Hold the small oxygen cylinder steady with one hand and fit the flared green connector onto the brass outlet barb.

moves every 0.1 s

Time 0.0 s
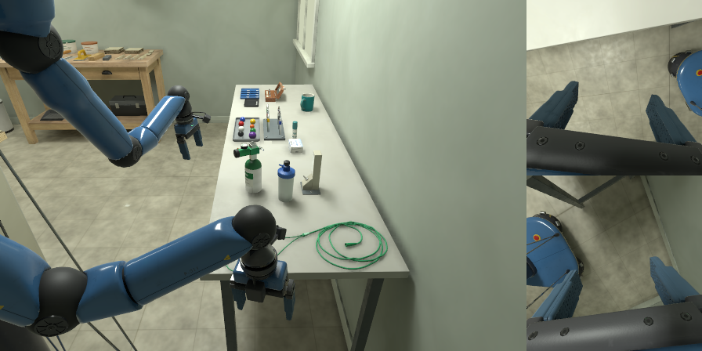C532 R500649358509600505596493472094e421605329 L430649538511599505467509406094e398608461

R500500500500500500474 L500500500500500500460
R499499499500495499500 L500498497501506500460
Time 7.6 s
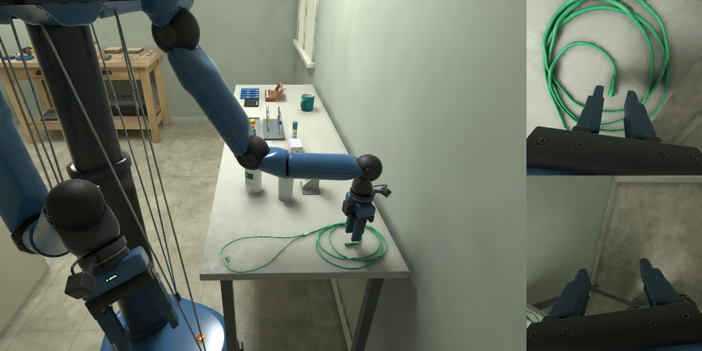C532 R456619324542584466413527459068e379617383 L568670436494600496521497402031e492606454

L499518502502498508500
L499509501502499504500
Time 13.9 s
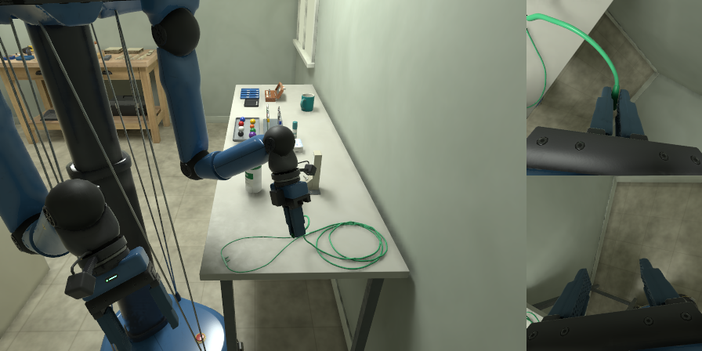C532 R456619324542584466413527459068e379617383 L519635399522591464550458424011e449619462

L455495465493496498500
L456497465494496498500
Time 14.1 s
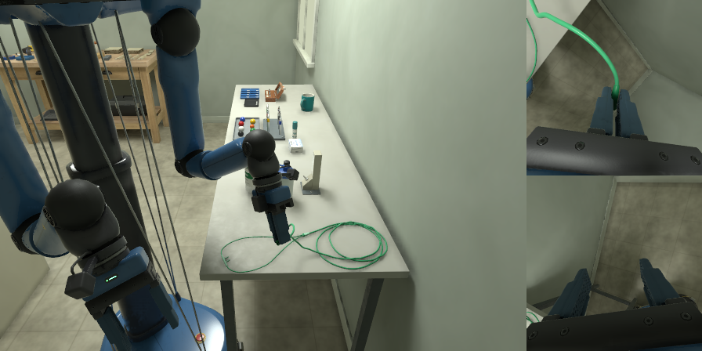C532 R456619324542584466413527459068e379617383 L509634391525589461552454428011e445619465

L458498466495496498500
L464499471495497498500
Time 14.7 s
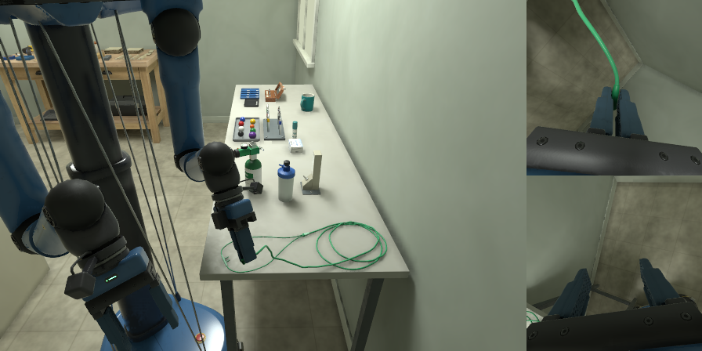C532 R456619324542584466413527459068e379617383 L491633378529585456554447435011e444619469

hold
hold
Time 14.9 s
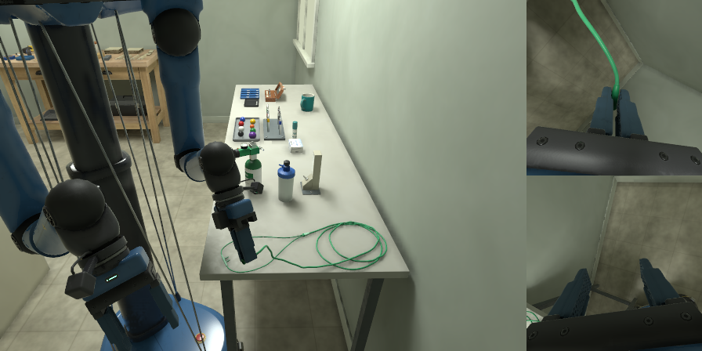C532 R456619324542584466413527459068e379617383 L492634378529585456554447435011e444619469

B500500501
B499500505
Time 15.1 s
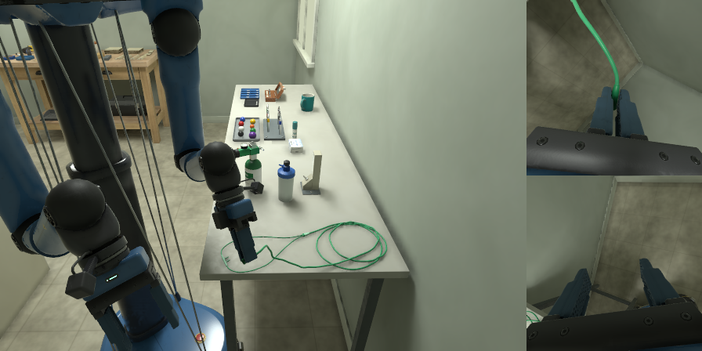C532 R456619324542584466413527458068e379617383 L492634378529585456555447435011e444619469

B497499512
B494498520
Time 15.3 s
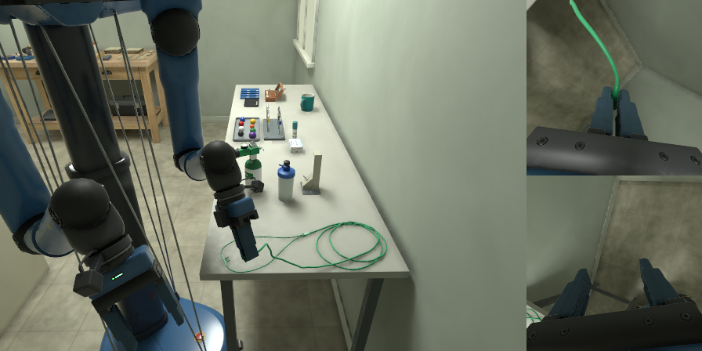C532 R459620326543584467414527457068e380617383 L493634381530585457556447436011e443619470

B492498528
B491498536
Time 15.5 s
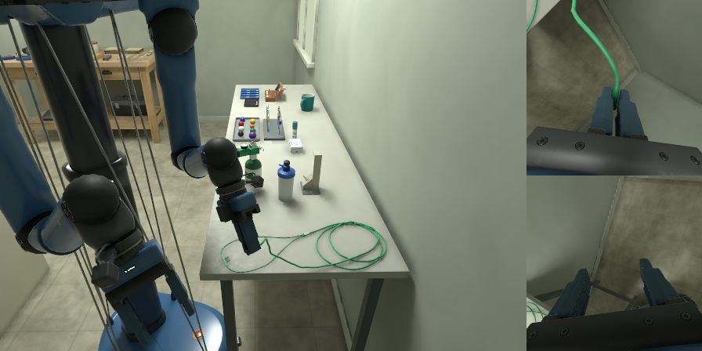C532 R462620330545584469416527452068e381617384 L494634387532585458559447439011e440619473

B490497542
B488496549
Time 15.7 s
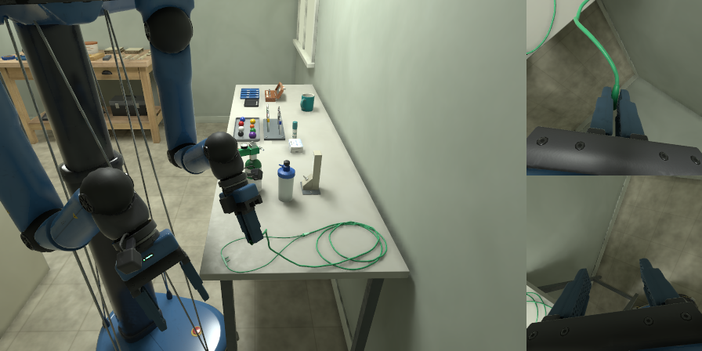C532 R468619337547584472420527447068e383617384 L496634396535585460563447443011e437619478

B486496555
B484496561
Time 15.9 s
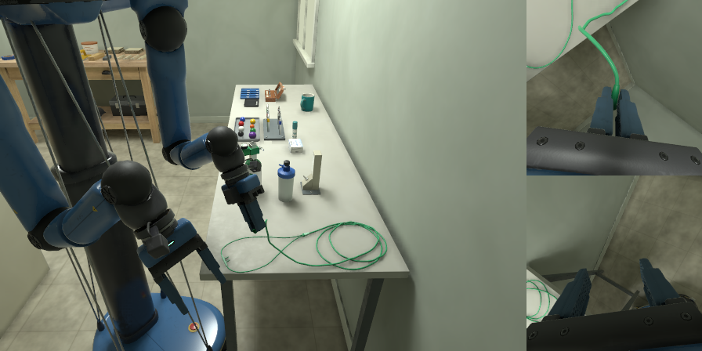C532 R475620346549584477425527440068e386617386 L497634407538585464568447449011e431619483

B483495566
B482494570
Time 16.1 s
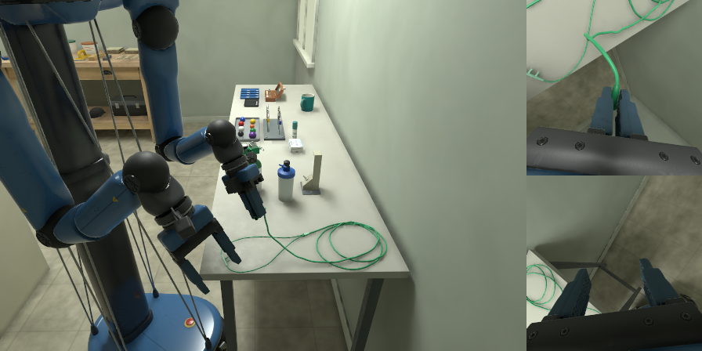C532 R481620358551584482431527432068e388617387 L497634420542585468573447456011e424619489

B481494574
B480494577
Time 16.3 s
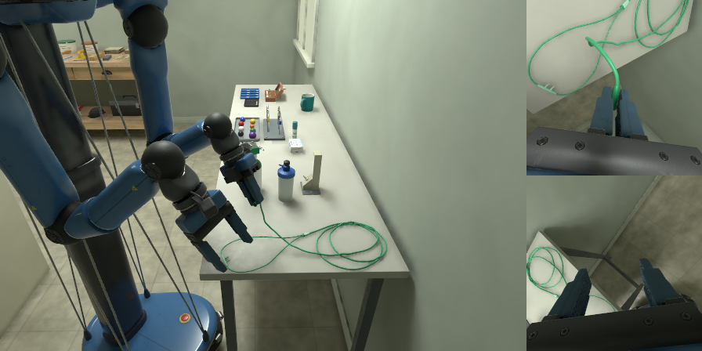C532 R487619371553584488440527425068e391617390 L495634435545585473578447465011e415619495

B480494580
B480493581
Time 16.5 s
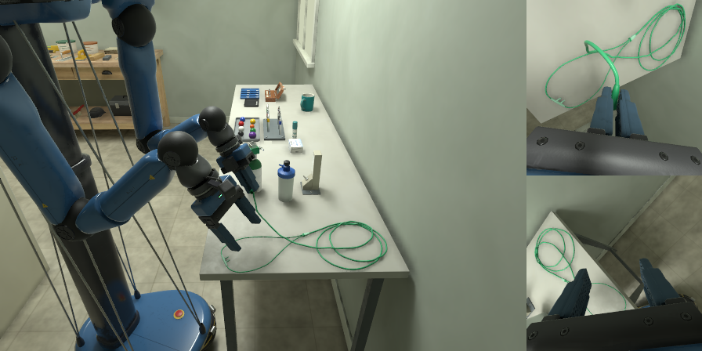C532 R492619386554584494450527418068e394617393 L492634451548585479581447475011e405619500

B480493582
B480493581
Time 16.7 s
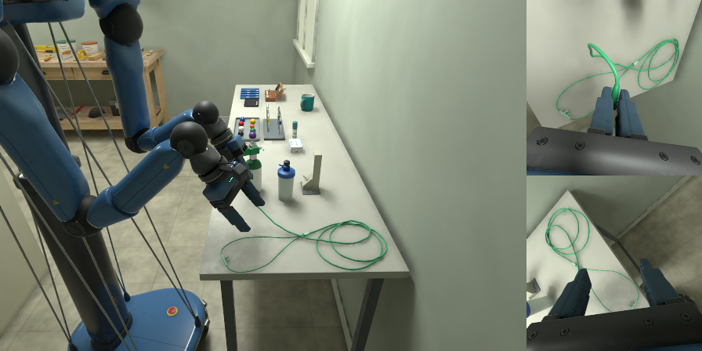C532 R494619402554584501460527412068e397617396 L486634466551585485584447485011e394619504

B480494581
B480494579
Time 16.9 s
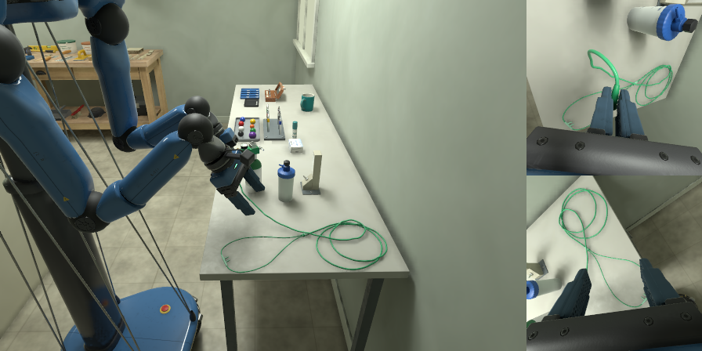C532 R495619418554584508472527408068e399617400 L479634480552585492585447496011e382619506

B480494577
B481494574
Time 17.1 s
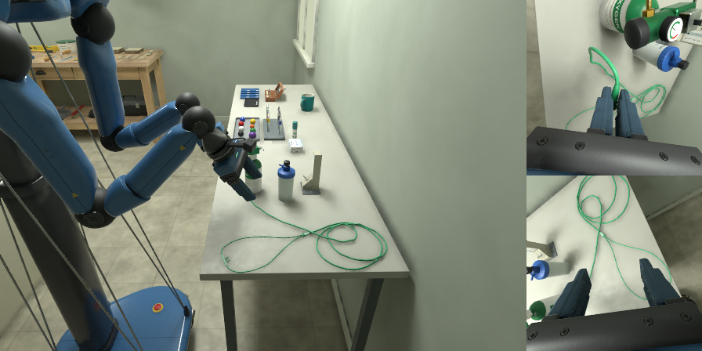C532 R493619432552584514483527405068e400617403 L470634493553585498585447506011e371619507

B482494571
B483495566
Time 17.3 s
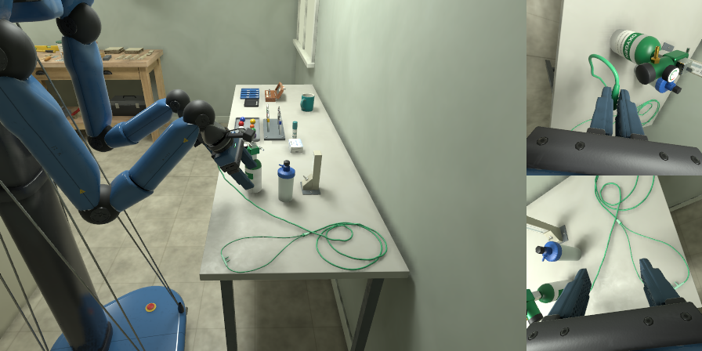C532 R491619446550584520493527404068e401617407 L461634503553585503584447515011e361619507

B485496561
B486496556
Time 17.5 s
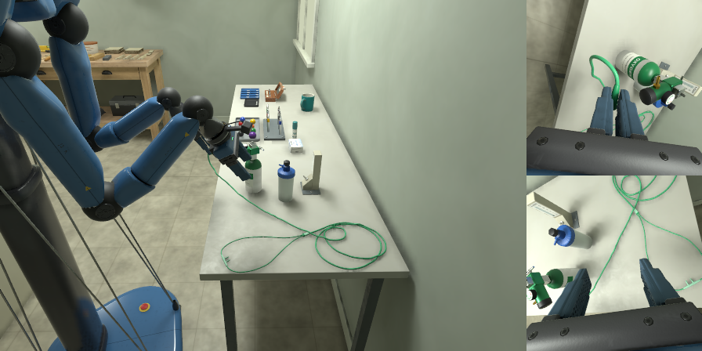C532 R487619457548584524502527404068e402617410 L453633511552585508582447523011e352619506

B487496549
B489497543
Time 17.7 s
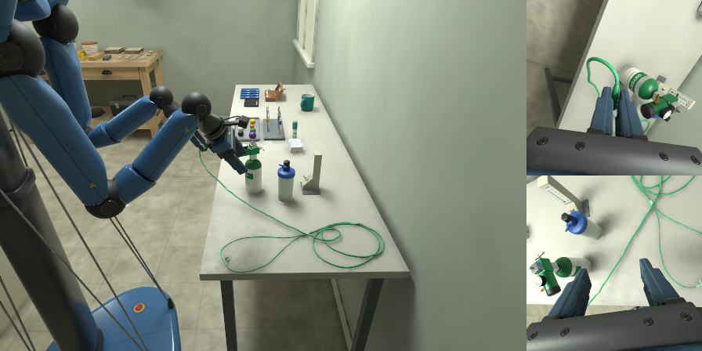C532 R484619465547584528509527404068e402617413 L445634517552585512580447529011e345619504

B491498536
B493498529
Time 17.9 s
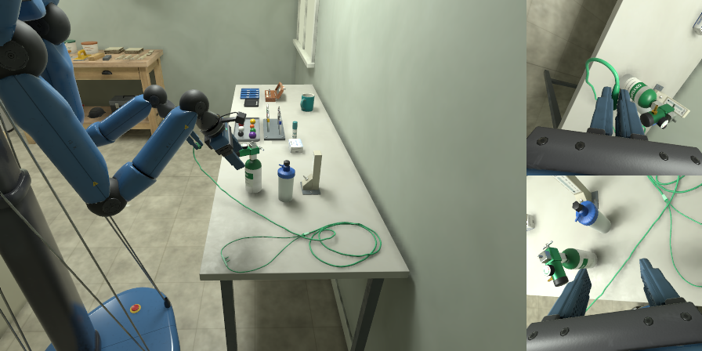C532 R481619471545584530514527405068e402617415 L440633521551585515578447533011e340619502

L501500500 B495498521
B497499513
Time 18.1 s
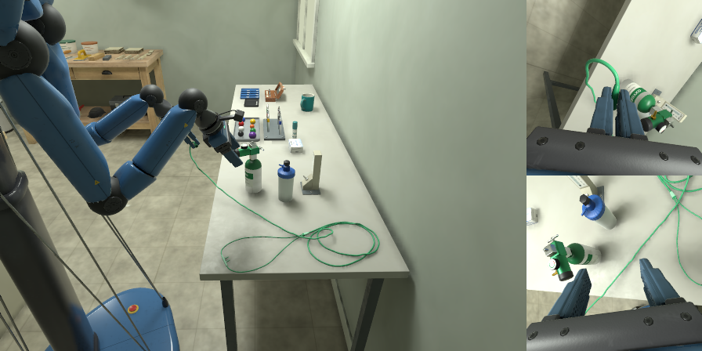C532 R479619474544584532517527405068e402617416 L437633523550585516577447535011e337619501

B498500506
hold
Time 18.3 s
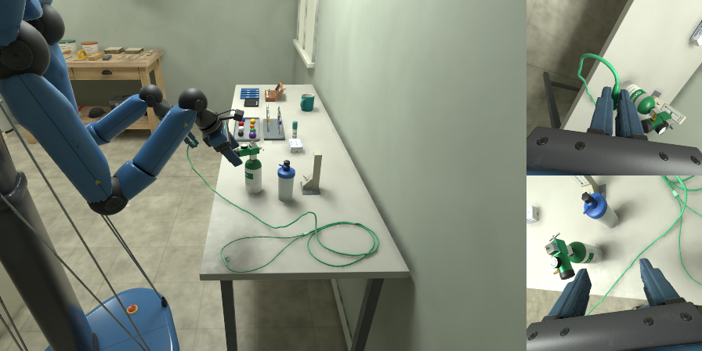C532 R479619475544584532517527405068e402617416 L436634523550585517577447536011e336619501

hold
hold
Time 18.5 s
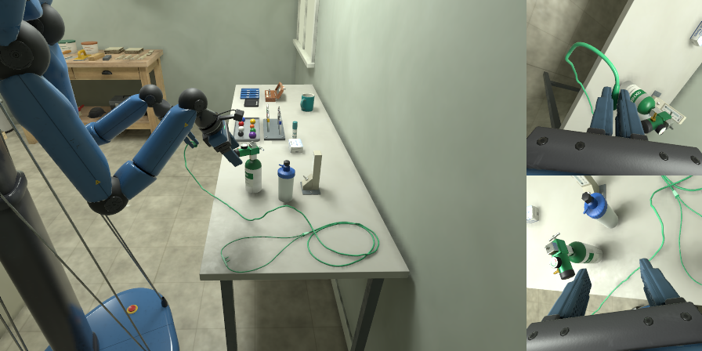C532 R479619475544584532517527405068e402617416 L436634523550585517577447536011e336619501

hold
hold
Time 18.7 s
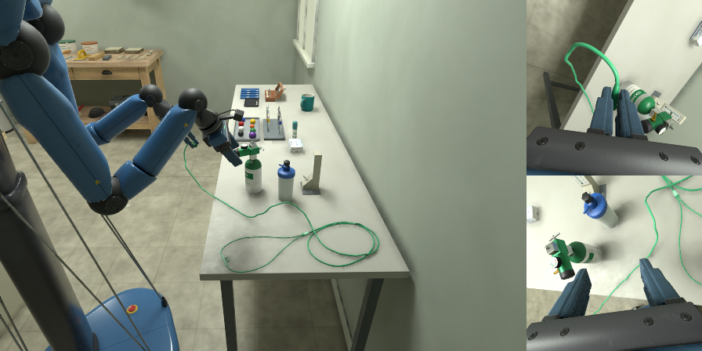C532 R479619475544584532517527405068e402617416 L436634523550585517577447536011e336619501

hold
hold
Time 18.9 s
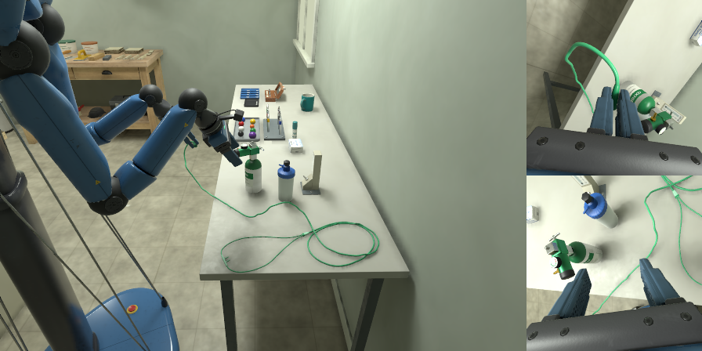C532 R479619475544584532517527405068e402617416 L436634523550585517577447536011e336619501

R503498511497499502500 L507497501501500498500
R506497523494497504500 L515495503502500496500
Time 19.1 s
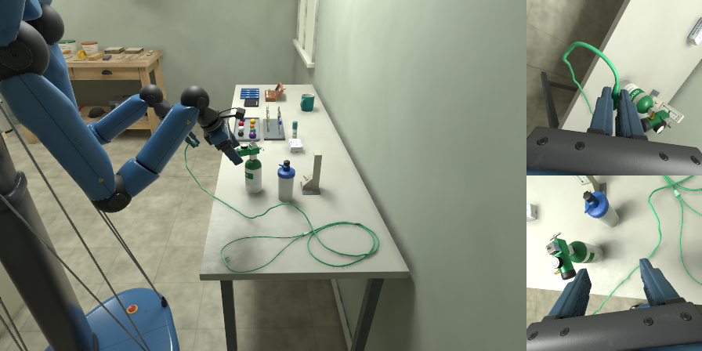C532 R480619478542586530518524405068e404616418 L438633523552584518576445535011e337619501

R509497535492494507500 L523493506502500494500
R511498542490493509500 L529491507503500492500
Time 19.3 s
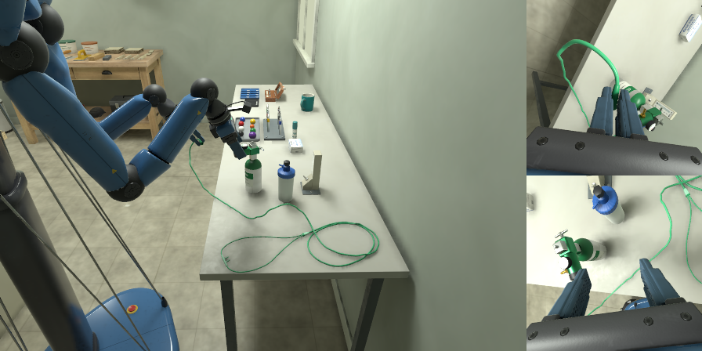C532 R482619486535590526522519404068e411613425 L444631525556581519573441534011e339619502

R512498543490493509500 L532489507504500492500
R511499541491492508500 L532489506504500492500
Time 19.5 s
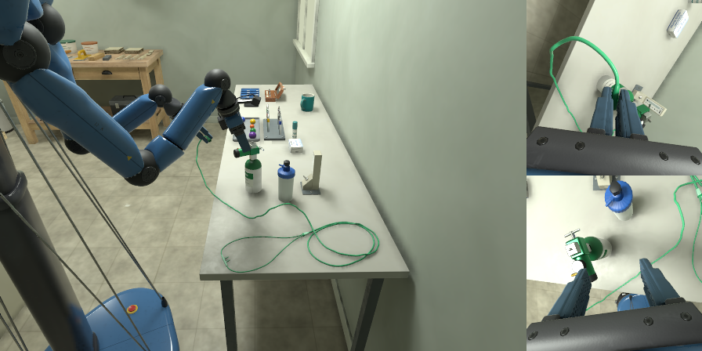C532 R485619496528594520526513404068e419607435 L451629526561577522570436532011e343619502

R510501538492492508500 L532488506504500491500
R508504534492492508500 L531488506504500491500
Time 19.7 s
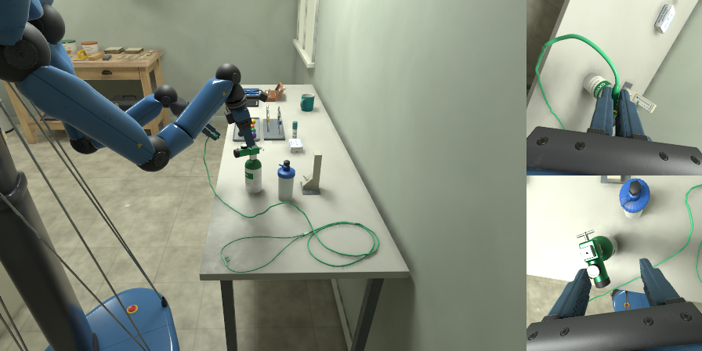C532 R487619504520597515531509405068e424601442 L459626528565572524565430530011e348619503

R507506531490492510500 L530489506504500491500
R506508528489492512500 L529490505504500492500
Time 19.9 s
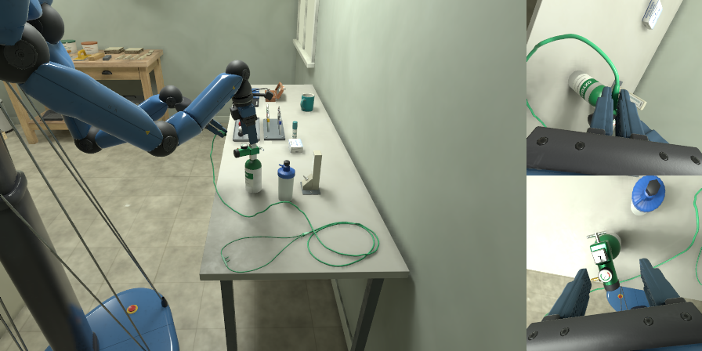C532 R489621511511599508536503407068e430593450 L465624529570567526561425528011e351618503

R504508522491493511500 L524491505503500493500
R503507515493495509500 L518493504502500495500
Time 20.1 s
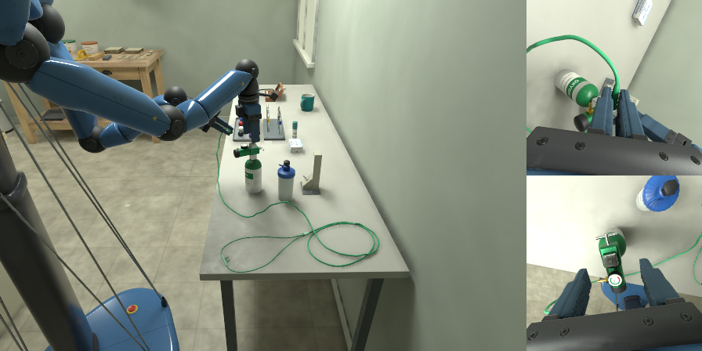C532 R490623515503600502541500409068e434584456 L470622530573563527557422527011e354618504

R501503507 L509496502501500497500
hold
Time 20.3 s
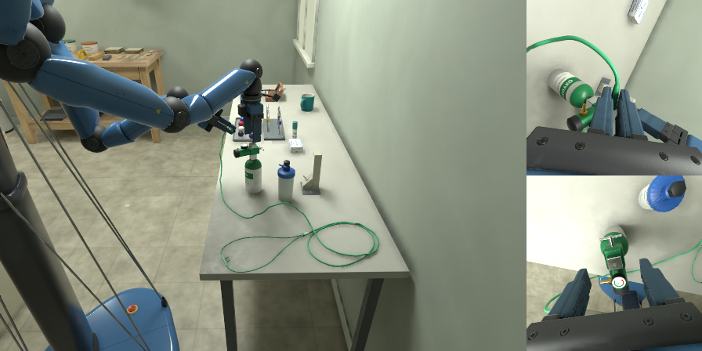C532 R490623517500600500542500409068e437580459 L472622531574561528556421526011e356618504

R499499499500500500500
hold
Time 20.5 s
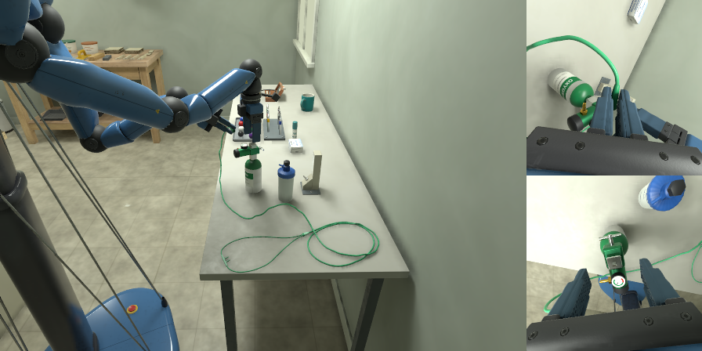C532 R490623516500600499542499409068e437580459 L472622530574561528556421526011e356618504

R500500500
hold
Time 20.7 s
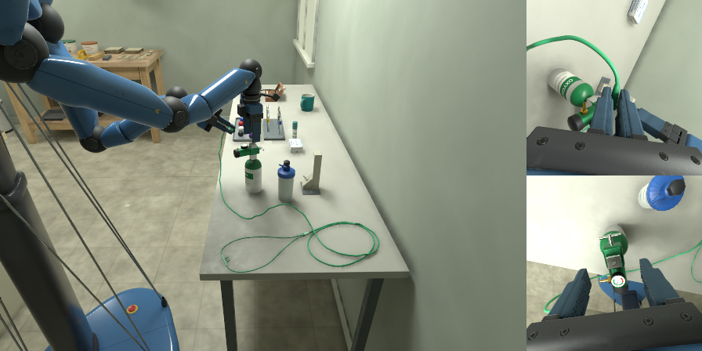C532 R490623516500600499542499409068e437579459 L472622530574561528556421526011e356618504

R500503500501500500490 L501500500
R500513499501501500500 L502503498500501500500
